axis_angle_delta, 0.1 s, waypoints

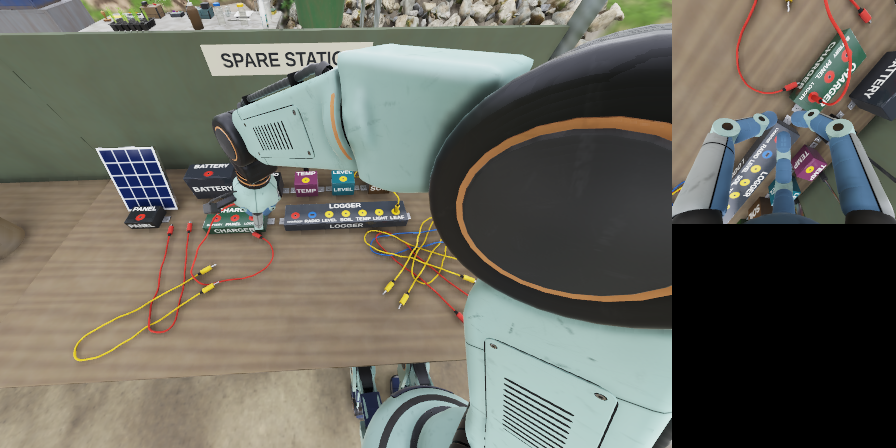R 404 379 149, 16 23 -96, 97 14 20, 20, tips 0 -18 147, 16 9 147, -16 9 147. Base. Head -3 54. Camera 58 207 581, 58 -3 -81, -5 -100 0

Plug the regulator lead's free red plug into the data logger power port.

position: -2.0 -4.1 -1.2; rotation: 0.46 0.89 0.01 10.2; thumb: 0.0 0.0 0.0; index: 0.1 -0.1 0.0; middle: 0.0 0.0 0.0
base: 0.0 0.0 0.0
head: -0.1 -0.1
